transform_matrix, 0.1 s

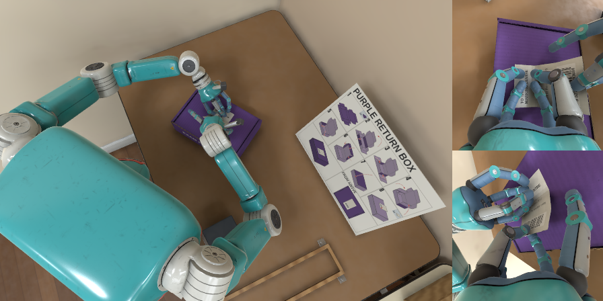R 432 -17 125, 49 43 -76, -84 1 -53, 0, tips 0 -3 123, 76 0 122, 0 6 123, -83 0 119. L 497 -22 93, -13 -70 -70, -62 -49 61, 15, tips 0 16 123, 15 0 123, 0 -12 122, -15 0 123. Base. Camera 109 -288 1018, 27 18 -94, 54 -84 -1
right matrix: 0.221 -0.845 0.487 0.432 -0.903 0.013 0.430 -0.017 -0.370 -0.535 -0.760 0.125; gripper: 0.000; thumb: 0.000 -0.003 0.123; index: 0.076 0.000 0.122; middle: 0.000 0.006 0.123; ring: -0.083 0.000 0.119
left matrix: 0.775 -0.618 -0.130 0.497 -0.512 -0.495 -0.702 -0.022 0.370 0.611 -0.700 0.093; gripper: 0.015; thumb: 0.000 0.016 0.123; index: 0.015 0.000 0.123; middle: 0.000 -0.012 0.122; ring: -0.015 0.000 0.123
base: 0.000 0.000 0.000

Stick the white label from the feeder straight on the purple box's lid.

right matrix: 0.220 -0.845 0.487 0.432 -0.902 0.013 0.431 -0.017 -0.370 -0.534 -0.760 0.125; thumb: 0.000 -0.005 0.123; index: 0.077 0.000 0.121; middle: 0.000 0.007 0.123; ring: -0.084 0.000 0.119
left matrix: 0.779 -0.612 -0.137 0.496 -0.512 -0.493 -0.703 -0.022 0.363 0.618 -0.698 0.087; gripper: 0.028; middle: 0.000 -0.026 0.126; ring: -0.016 0.000 0.124
